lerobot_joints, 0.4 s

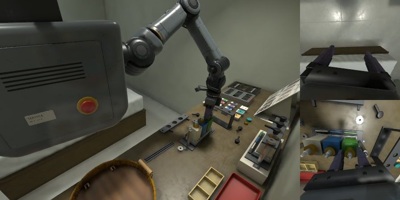R joints -36 127 -87 112 35 11 -107, 3 -653 934, 0 0 -100, 45 -89 0, 40. L joints 26 -10 -30 86 12 -114 20, 505 -1 920, 0 0 -100, 0 100 0, 94. Torso joints 456. Base. Camera -418 -49 1423, 76 -41 -51, -48 -88 -1
{"right_j1.pos": -36.3, "right_j2.pos": 126.9, "right_j3.pos": -87.2, "right_j4.pos": 112.2, "right_j5.pos": 34.8, "right_j6.pos": 11.0, "right_j7.pos": -107.2, "right_grip.pos": 43, "left_j1.pos": 26.0, "left_j2.pos": -10.1, "left_j3.pos": -30.2, "left_j4.pos": 86.1, "left_j5.pos": 12.1, "left_j6.pos": -114.0, "left_j7.pos": 20.3, "left_grip.pos": 100, "t1.pos": 456.0, "forward.pos": 0.0, "left.pos": 0.0, "turn_left.pos": 0.0}

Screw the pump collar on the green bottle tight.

{"right_j1.pos": -36.3, "right_j2.pos": 126.9, "right_j3.pos": -87.2, "right_j4.pos": 112.2, "right_j5.pos": 34.8, "right_j6.pos": 11.0, "right_j7.pos": -107.2, "right_grip.pos": 0, "left_j1.pos": 26.0, "left_j2.pos": -10.1, "left_j3.pos": -30.2, "left_j4.pos": 86.1, "left_j5.pos": 12.1, "left_j6.pos": -114.0, "left_j7.pos": 20.3, "left_grip.pos": 100, "t1.pos": 456.0, "forward.pos": -0.1, "left.pos": 0.0, "turn_left.pos": 0.0}
